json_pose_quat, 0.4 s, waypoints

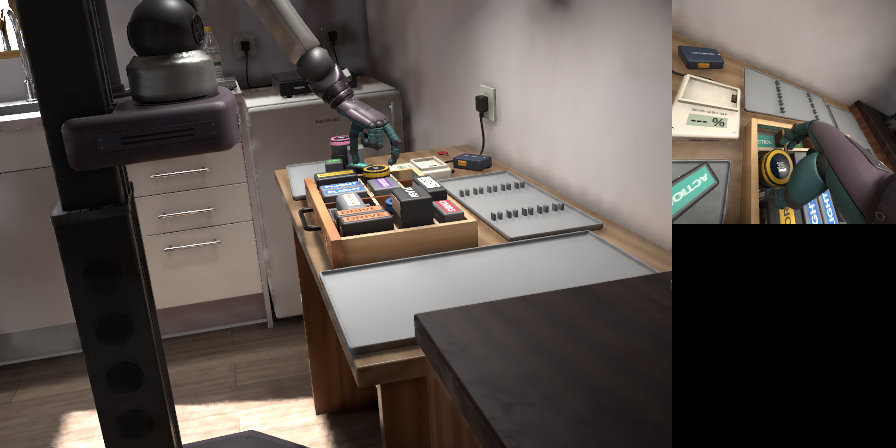R 453 248 851, -1 -1 -100, 81 -59 0, 68, tips 15 5 125, 24 88 126, 7 88 126, -10 41 64, -21 39 58. Base. Camera 68 -1181 1195, 19 93 -31, 97 -23 -10
{"arm": {"position": [0.453, 0.248, 0.851], "rotation": [0.002, 0.891, 0.454, -0.005], "gripper": 0.068, "thumb": [0.015, 0.005, 0.125], "index": [0.024, 0.088, 0.126], "middle": [0.007, 0.088, 0.126], "ring": [-0.010, 0.041, 0.064], "little": [-0.021, 0.039, 0.058]}, "base": [0.000, 0.000, 0.000]}

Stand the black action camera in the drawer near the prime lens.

{"arm": {"position": [0.446, 0.351, 0.856], "rotation": [0.005, 0.957, 0.290, -0.003], "gripper": 0.069, "index": [0.024, 0.089, 0.126], "middle": [0.007, 0.089, 0.126], "ring": [-0.010, 0.040, 0.066], "little": [-0.021, 0.039, 0.060]}}
